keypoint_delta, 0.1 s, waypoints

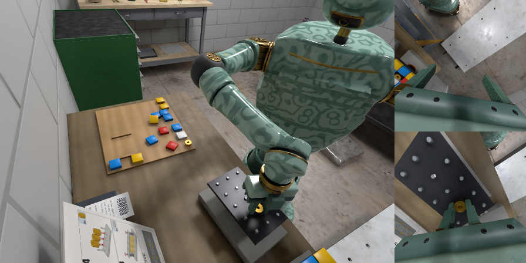R 200 506 275, 0 100 0, 99 0 10, 25. L 612 368 142, 0 100 0, 92 0 -40, 110. Base. Camera 625, 5 67 74, 100 -7 0

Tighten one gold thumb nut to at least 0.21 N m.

R501500500525499513473499489 L500500500500500501500499501 B500500500
